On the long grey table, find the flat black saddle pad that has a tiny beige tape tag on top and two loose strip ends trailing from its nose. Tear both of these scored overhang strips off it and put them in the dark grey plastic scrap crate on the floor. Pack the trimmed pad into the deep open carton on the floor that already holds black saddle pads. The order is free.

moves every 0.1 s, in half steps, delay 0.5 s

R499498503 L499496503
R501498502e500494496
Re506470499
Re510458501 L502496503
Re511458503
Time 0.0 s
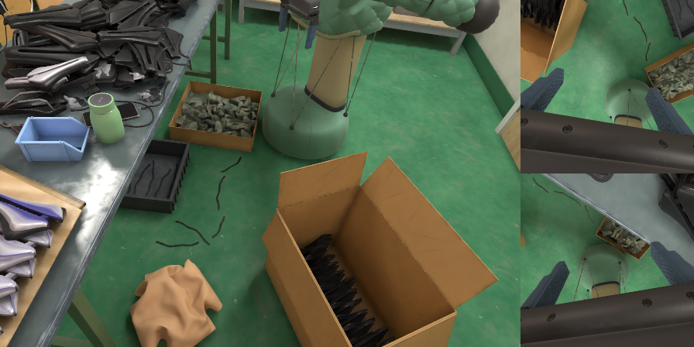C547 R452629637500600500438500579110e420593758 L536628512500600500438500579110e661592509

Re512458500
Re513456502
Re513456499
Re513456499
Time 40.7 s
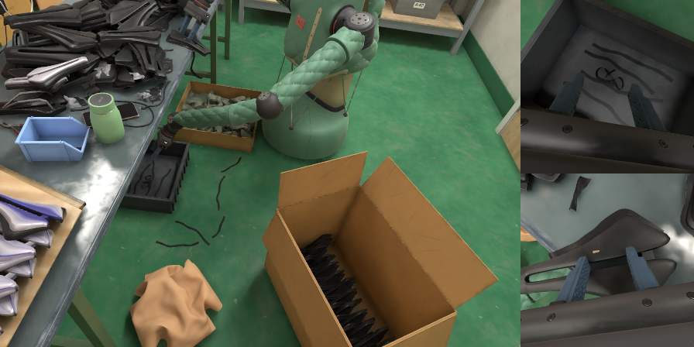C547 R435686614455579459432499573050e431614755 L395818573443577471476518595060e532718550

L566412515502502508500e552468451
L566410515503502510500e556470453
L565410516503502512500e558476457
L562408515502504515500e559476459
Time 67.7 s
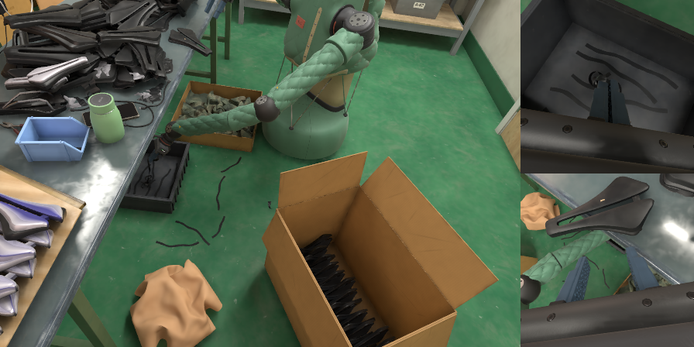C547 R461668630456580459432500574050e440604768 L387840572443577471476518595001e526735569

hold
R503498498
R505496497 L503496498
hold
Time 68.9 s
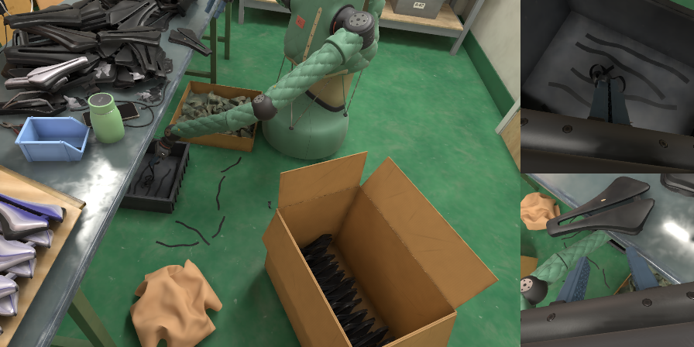C547 R461668630456580459432500573050e440604767 L387843572445578471476519595001e526736570

hold
hold
hold
hold
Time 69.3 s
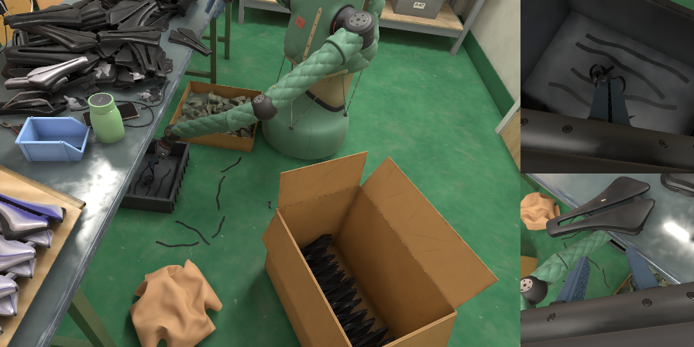C547 R461668630456580459432500573050e440604767 L387843572445578471476519595001e526736570

hold
hold
L503496501500500500528
hold
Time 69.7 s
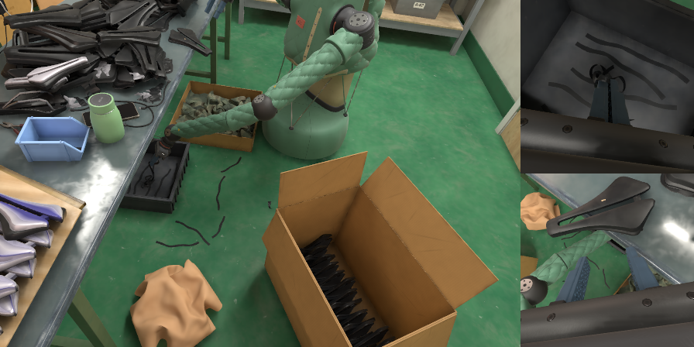C547 R461668630456580459432500573050e440604767 L387843572445578471476519595001e526736570

hold
hold
hold
hold
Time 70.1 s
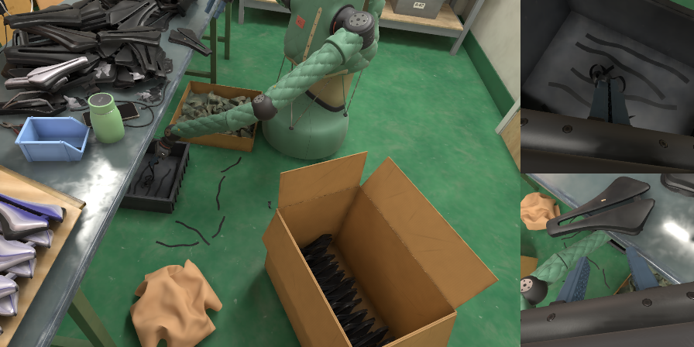C547 R461668630456580459432500573050e440604767 L387843572445578471476519595001e526736570

L501492502
L503468501
L504438500500500500530
L516412500e514456445
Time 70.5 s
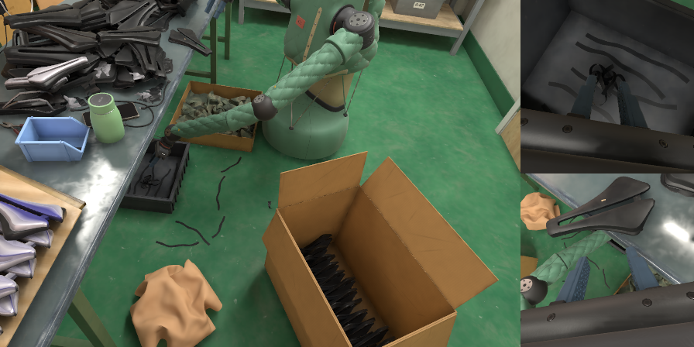C547 R461668630456580459432500573050e440604767 L388843572445578471476519595029e526736570

L531402501502502499500e523448431
L547402501502504499500e536448423
L558408501502504499500e546454424
L566414501502504499500e551456429
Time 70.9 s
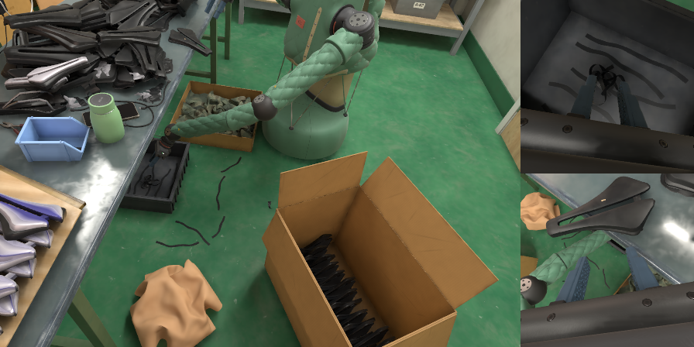C547 R461668630456580459432500573050e440604767 L388839572445578471476519595029e527732565

L568416502502504499500e551456433
L571416503500506500500e553456437
L571416503500506500500e554456441
L571414503502506499500e556456444
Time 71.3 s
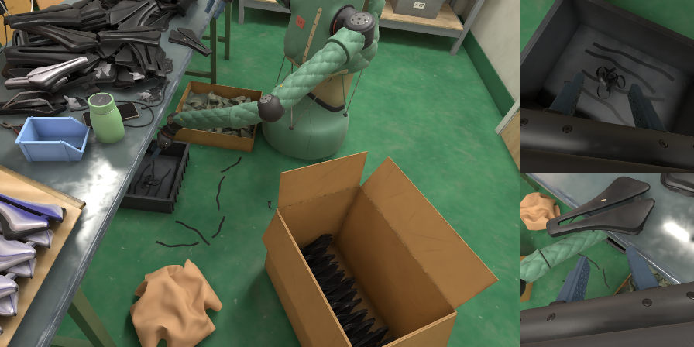C547 R461668630456580459432500573050e440604767 L395819572445578472478519596059e535720547

L571414503503506498500e551452449
L567414503503508501500e552452454
L565412504503510501520e554452457
L566412506503512498500e555448459
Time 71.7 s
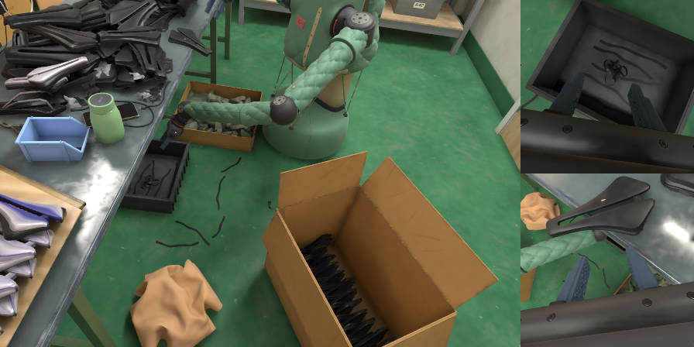C547 R461668630456580459432500573050e440604767 L410801572443578474481518597059e547709532

L563410505503512498500e552444463
L560410504503514498500
L559408505502516499500
L559408505504518500500e559444470
